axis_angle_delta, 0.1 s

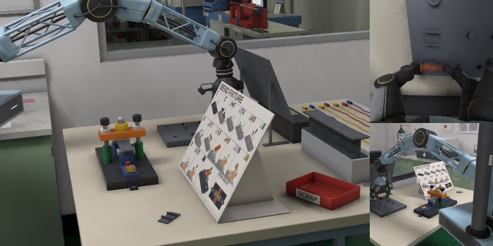R 893 335 50, 7 1 -100, -32 95 -1, 61, tips 0 -44 176, 30 124 157, 0 41 178, -30 125 157. Base. Camera 1009 -1709 642, -13 95 -27, 99 12 -4

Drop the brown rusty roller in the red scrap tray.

position: 0.0 -0.1 -0.2; rotation: 0.56 -0.75 -0.35 0.1; gripper: 5.3; thumb: 0.0 0.5 0.0; index: 0.0 0.0 0.0; middle: 0.0 -0.5 0.0; ring: 0.0 0.0 0.0
base: 0.0 0.0 0.0
